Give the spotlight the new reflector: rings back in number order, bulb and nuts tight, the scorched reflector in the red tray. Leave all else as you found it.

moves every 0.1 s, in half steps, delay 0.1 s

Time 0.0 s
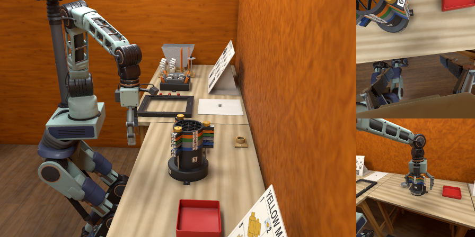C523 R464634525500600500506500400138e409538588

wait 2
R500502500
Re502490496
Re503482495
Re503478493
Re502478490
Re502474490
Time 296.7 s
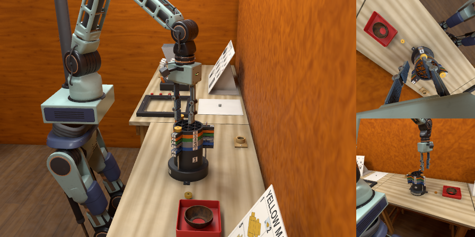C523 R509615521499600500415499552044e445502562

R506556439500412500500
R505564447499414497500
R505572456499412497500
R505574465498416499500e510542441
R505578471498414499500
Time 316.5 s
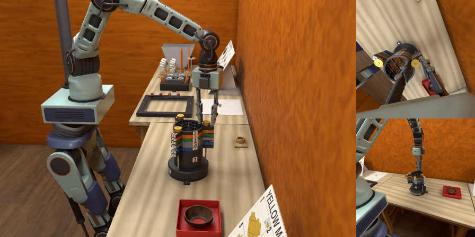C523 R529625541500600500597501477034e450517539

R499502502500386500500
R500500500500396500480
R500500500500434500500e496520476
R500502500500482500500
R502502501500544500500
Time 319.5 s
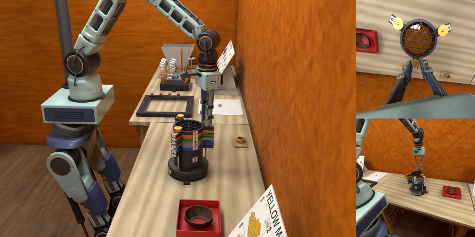C523 R529625541499600500478500598024e461509569

R500504500500568500500
hold
hold
R500504500500500500500
hold
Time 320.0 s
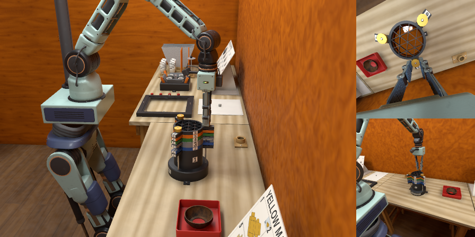C523 R529625541499600500519500598024e462509573

hold
R500502500500498500510
R500502500500490500500
R500502500500452500500
R500500500500410500500e490498473
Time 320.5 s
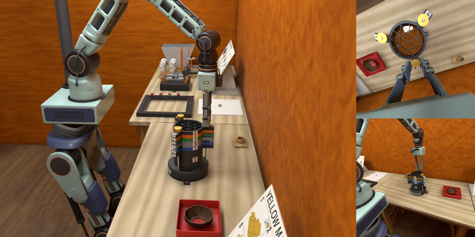C523 R529626541499600500513500599034e462509573

R500498500500390500500
R500498500500386500500
R500500500500386500500
R500500500500386500500
R500500500500388500500
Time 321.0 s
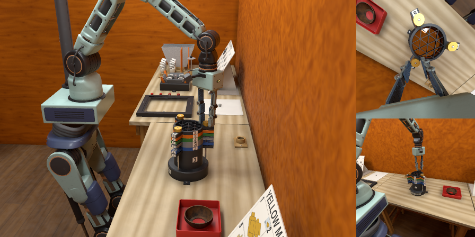C523 R529626541499600499422500562034e459509567

R500500500500388500500e488504468
R500500500502388501500
R498500499502388501500
R500500500500386500500
R500502500500388500500
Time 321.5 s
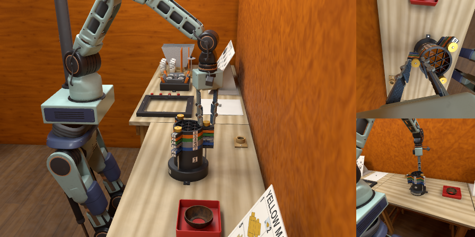C523 R529626541500600500407500463034e457510559

R500502500500388500500
R500500500500386500500e489508466
R499500502500386500500
R500500500500388500500
R500500500500386500500
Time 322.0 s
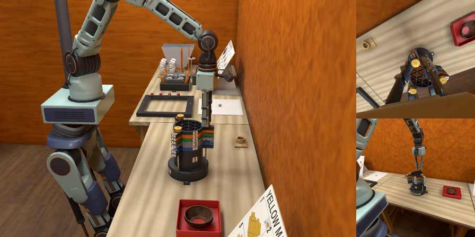C523 R529626541500600500487500401034e454511552

R500500500500388500500
R500500500500386500500e491516463
R500500500500388500500
R501500498500388500500
R500500500500388500500
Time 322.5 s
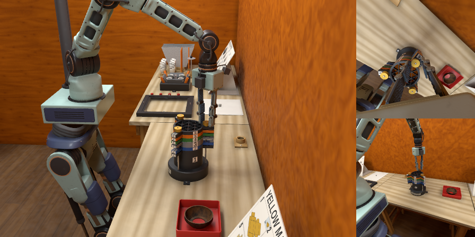C523 R529626541500600500580500440034e451515543

R500500500500386500500e492522461
R500500500500386500500
R500502500500390500500
R500502500500396500480
R500500500500432500500
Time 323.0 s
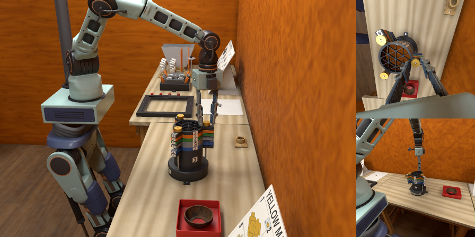C523 R529626541499600500592501539034e449520533

R500502500500484500500
R499502502500544500500e502494510
R499502502500590500500
R499502502500610500500
R499502502500612500500
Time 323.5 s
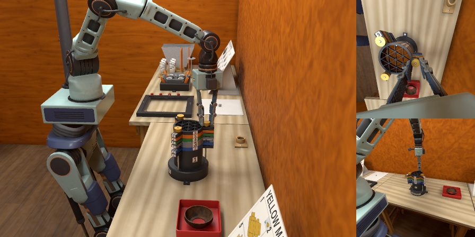C523 R529626541499600500599501515024e449520534

R501502503500612500500
R501502503500612500500e508482530
R501502503500614500500
R502502501500614500500
R502502501500614500500
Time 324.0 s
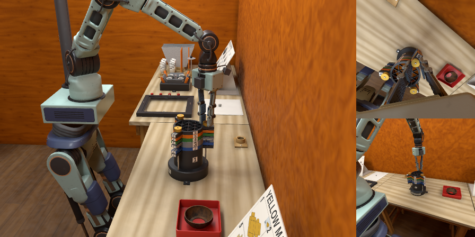C523 R529626541500600500562500421024e452515543

R502502501500612500500
R502502501500614500500e509492528
R502502501500614500500
R502502501500612500500
R502502501500612500500
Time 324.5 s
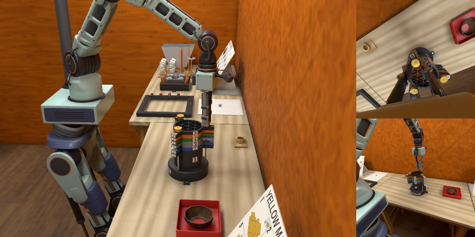C523 R529626541500600500462500407024e454511552

R502502501500614500500
R502502501500610500500
R500502500500612500500e510496522
R500502500500614500500
R500502500500614500500
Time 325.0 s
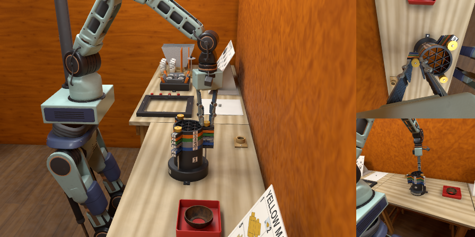C523 R529626541499600500401499487024e457510560

R500502500500614500500
R500502500500612500500
R500502500500614500500
R500502500500612500500e509502519
R500502500500612500500
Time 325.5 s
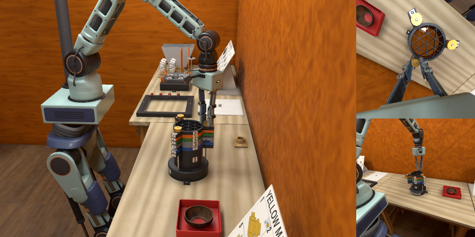C523 R529626541499600500441500580024e460509567

R500502500500612500500
R500502500500604500500
R500502500500566500500
R500502500500526500500
hold
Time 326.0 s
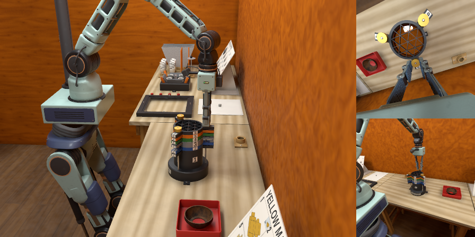C523 R529626541500600500518500598024e462509573

hold
R500502500500498500510
hold
hold
hold
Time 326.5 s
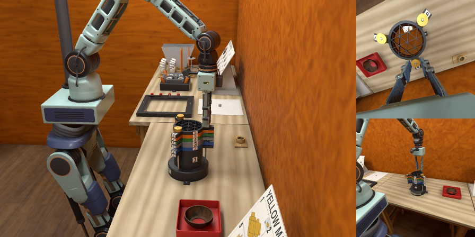C523 R529626541500600500519500598034e462509573

R500500500500492500500
R500500500500452500500
R500500500500410500500
R500500500500390500500e489498471
R500500500500384500500
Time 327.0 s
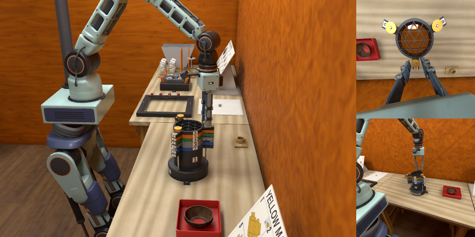C523 R529626541499600500473500596034e461509571

R500500500500388500500
R500500500500388500500
R500500500500386500500
R500500500500386500500e488504468
R500500500500386500500
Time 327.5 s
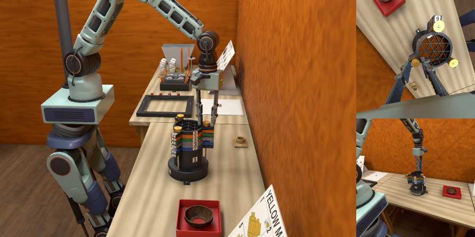C523 R529626541500600499403500523034e459509564

R498500499500386500500
R500500500500388500500
R500500500499388502500
R500500500499388502500
R499500502502384501500e490510464
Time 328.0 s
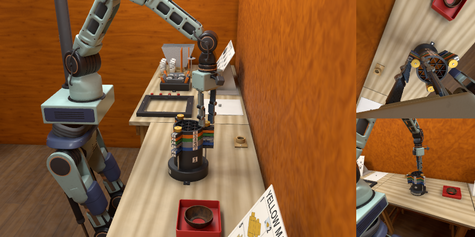C523 R529626541500600499433499426034e456510557

R500500500502386501500
R501500498500386500500
R502502501500384500500
R499500502500386500500e489514462
R498500499500386500500
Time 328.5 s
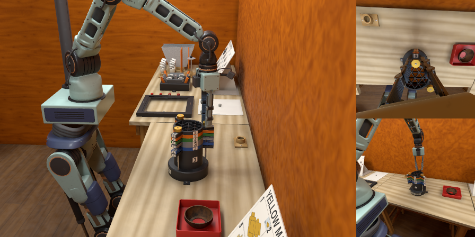C523 R529626541500600500533500406034e453513548

R498500499500386500500
R502500501500386500500
R502500501500394500466
R500502500500432500500
R498500499500474500500
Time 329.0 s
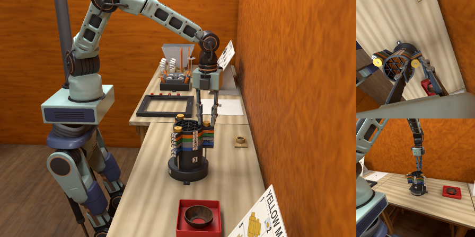C523 R529626541500600500597500477030e451517539

R500500500
hold
hold
hold
hold
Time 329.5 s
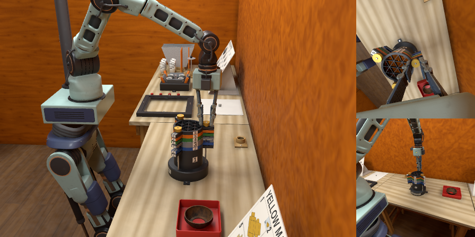C523 R529626541500600500598500482024e450517538

R500500500500540500500e502496505
R500500500500580500500
R500500500500596500500
R500500500500598500500
R500500500500594500500
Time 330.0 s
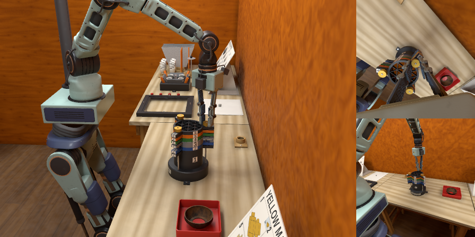C523 R529626541500600500573500432024e451515542

R500500500500596500500
R500500500500598500500
R500500500500598500500e507492523
R500500500500596500500
R500500500500594500500
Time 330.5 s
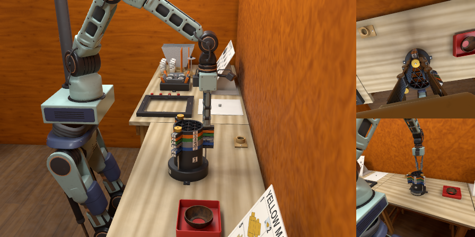C523 R529626541500600500492500400024e454512550

R500500500500596500500
R500500500500594500500
R500500500500598500500
R500500500500594500500
R500500500500578500500e505498513
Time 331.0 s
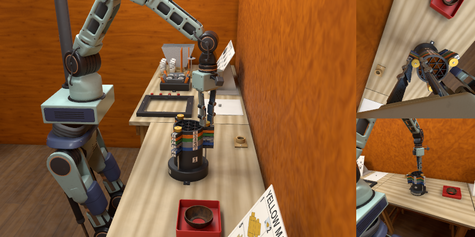C523 R529626541499600500417499444024e456510557

R500500500500560500500
R500500500500556500500
R500500500500554500500
R500500500500554500500
R500500500500554500500
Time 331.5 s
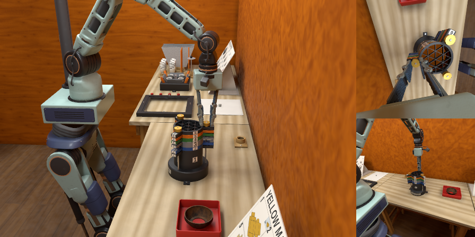C523 R529626541499600500400499497024e458510561

R500500500500554500500
R500500500500550500500
R500500500500538500500
R500500500500528500500
R500500500500522500500
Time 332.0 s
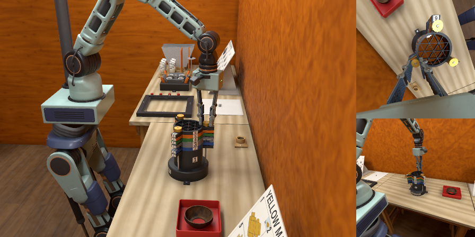C523 R529626541499600500407499538024e459509564

R500500500500498500500
hold
hold
hold
hold
R500500500500508500500
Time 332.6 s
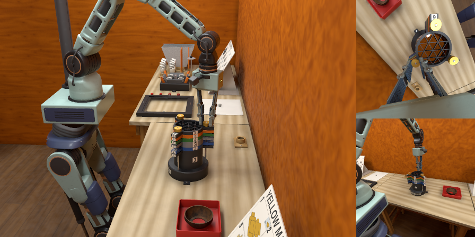C523 R529626541499600500408499540024e459509564

R500500500500518500500
R500500500500522500500
R500500500500522500500
hold
R500500500500508500500
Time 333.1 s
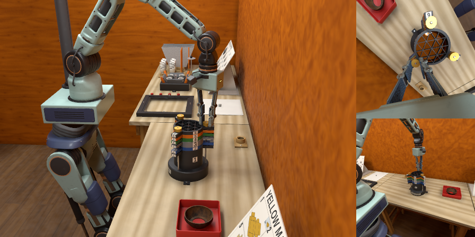C523 R529626541499600500414499551024e459509565

hold
hold
R500498500500504500520
hold
hold
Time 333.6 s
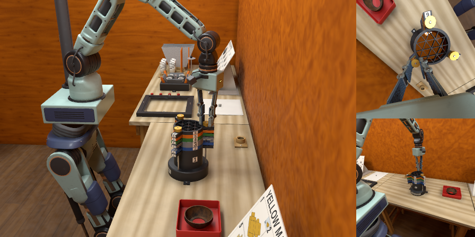C523 R529626541499600500415499552026e459509565

hold
hold
hold
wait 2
R500488500
R498474499500498500500
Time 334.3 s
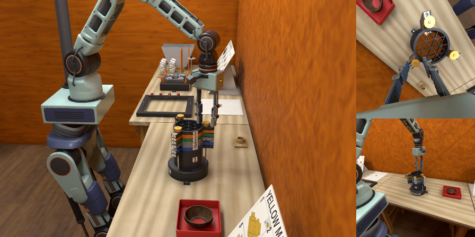C523 R529626541499600500415499553044e459509565

R495470497500490500500
R491472496500480500500
R488478492500460500500
R482484492500438500500
R478490490500424500500
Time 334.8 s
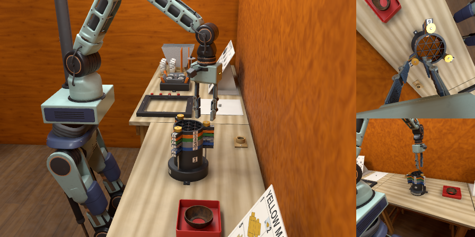C523 R528619540499600500407500538044e455507566

R478492490500416500500
R478494490500412500500
R476494489500412500500e474494479
R476494489500414500500
R476496489500410500500
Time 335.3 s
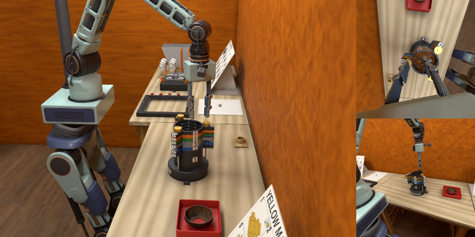C523 R522617537500600500407500463044e449504562

R478498490501412503500
R477498487499414502500
R476498489500414500500
R476498491500412500500
R476500489500414500500
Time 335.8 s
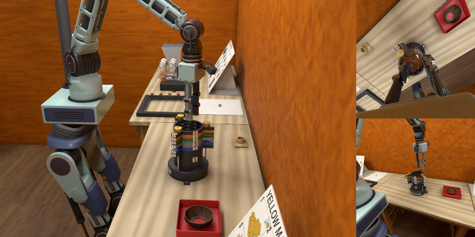C523 R515616534500600500464500407044e442503558

R477502487499414502500e478500481
R479502488500414500500
R476504489502414501500
R476506489500412500500
R478508490500414500500
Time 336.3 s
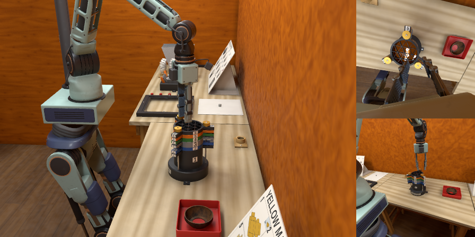C523 R509616531500600500544501410044e436502554

R480510491499418502500
R484514492499430502500
R489522495500448500500
R491530496500470500500
R496532498500486500500
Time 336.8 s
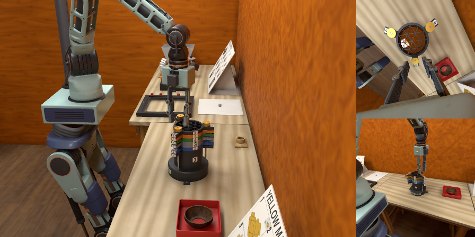C523 R504620529499600500591501458044e433503550

R498530499500496500460
R500518500500500500460
R500506500500502500460
R500500500500500500464
hold
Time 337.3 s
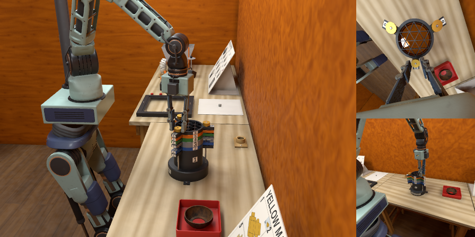C523 R503626529499600500593501463025e435505547

hold
hold
hold
R500498500500544500500
R500498500500586500500e508492517
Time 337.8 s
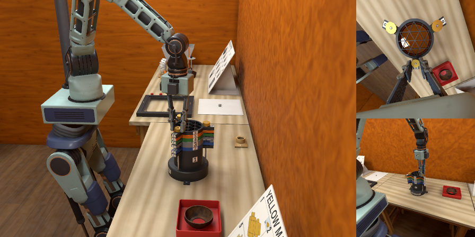C523 R503626529499600500593501464024e435505547

R500498500500602500500
R500498500500602500500
R500498500500604500500
R500498500500602500500
R500498500499602502500
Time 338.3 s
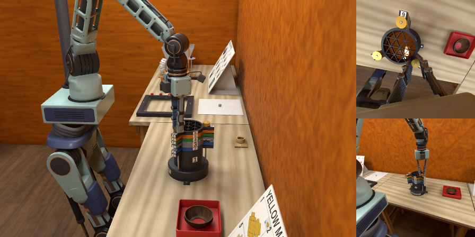C523 R503626529500600501530501405024e438503553

R500498500499604502500
R500498500500604500500
R500498500500598500500e505498513
R500498500500576500500
R500498500500550500500
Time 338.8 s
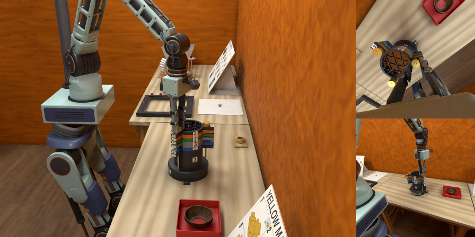C523 R503626528499600500440500420024e441502558

R500498500500538500500
R500498500500536500500
R500498500500536500500
R500498500500536500500
R500498500500530500500
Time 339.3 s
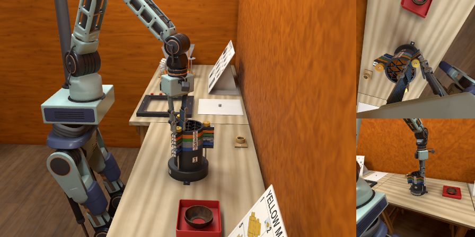C523 R503626528499600501415500448024e442502560

R500498500500524500500
R500500500500498500500
hold
hold
hold
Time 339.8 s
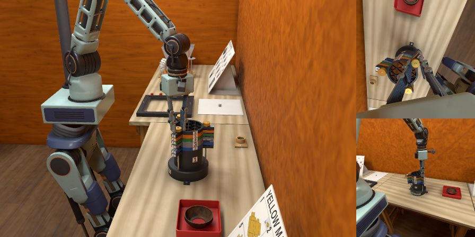C523 R503626528499600501409500458024e442502560

hold
R500500500500508500500
R500500500498518499500
R500500500498524499500
R500500500500520500500
R500500500500512500500
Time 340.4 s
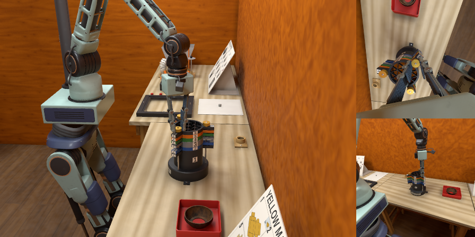C523 R503626528500600500406500466024e442502561

hold
R500500500500504500500
hold
R500500500500504500520
R500498500
hold
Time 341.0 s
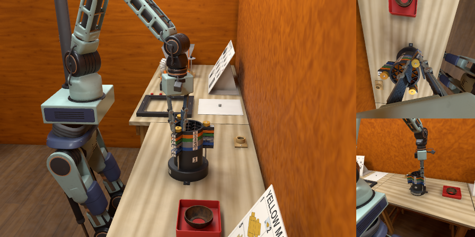C523 R503626528500600500404500471024e442502561

hold
hold
hold
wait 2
R500486500
R499474502500498500500
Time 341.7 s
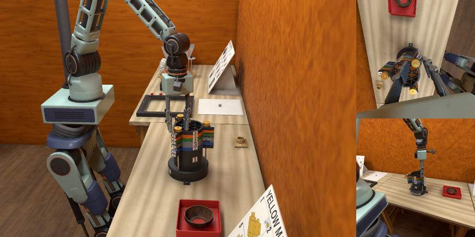C523 R503626528500600500404500472044e442502562

R499470506500490500500
R500474513500476500500
R502482519500454500500
R502488525500434500500
R503492528502422501500
